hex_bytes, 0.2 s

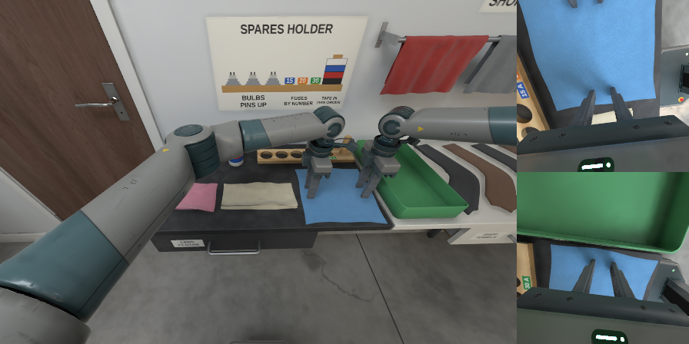R 363 512 470, 0 100 0, 1 0 -100, 36. L 177 512 466, 0 100 0, 0 0 -100, 36. Base. Head 0 42. Camera 1325, 0 67 74, 100 0 0

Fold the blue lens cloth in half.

7FF80381E800800800B787FF801817800800800B78800800800800800
